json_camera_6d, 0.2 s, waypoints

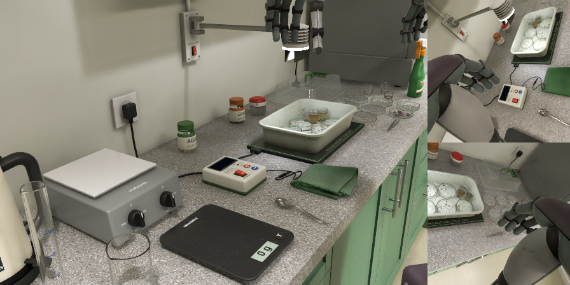R 496 -239 1020, 4 93 37, -14 -37 92, 114, tips 15 -24 137, 21 109 141, 4 109 141, -13 110 136, -28 111 118. L 152 -171 725, 4 93 37, 14 37 -92, 114, tips 15 24 137, 21 -109 141, 4 -109 141, -13 -110 136, -28 -111 118. Camera 499, -4 -93 -37
{"right": {"position": [0.496, -0.239, 1.020], "rotation": [-0.989, 0.090, -0.118, -0.143, -0.366, 0.920], "gripper": 0.114, "thumb": [0.015, -0.024, 0.137], "index": [0.021, 0.109, 0.141], "middle": [0.004, 0.109, 0.141], "ring": [-0.013, 0.110, 0.136], "little": [-0.028, 0.111, 0.118]}, "left": {"position": [0.152, -0.171, 0.725], "rotation": [0.989, -0.089, 0.118, 0.142, 0.366, -0.920], "gripper": 0.114, "thumb": [0.015, 0.024, 0.137], "index": [0.021, -0.109, 0.141], "middle": [0.004, -0.109, 0.141], "ring": [-0.013, -0.110, 0.136], "little": [-0.028, -0.111, 0.118]}}

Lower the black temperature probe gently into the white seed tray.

{"right": {"position": [0.496, -0.239, 1.019], "rotation": [-0.989, 0.090, -0.118, -0.143, -0.366, 0.920], "gripper": 0.114, "thumb": [0.015, -0.024, 0.137], "index": [0.021, 0.109, 0.141], "middle": [0.004, 0.109, 0.141], "ring": [-0.013, 0.110, 0.136], "little": [-0.028, 0.111, 0.118]}, "left": {"position": [0.152, -0.171, 0.725], "rotation": [0.989, -0.089, 0.118, 0.142, 0.366, -0.920], "gripper": 0.114, "thumb": [0.015, 0.024, 0.137], "index": [0.021, -0.109, 0.141], "middle": [0.004, -0.107, 0.140], "ring": [-0.013, -0.110, 0.136], "little": [-0.028, -0.111, 0.118]}}
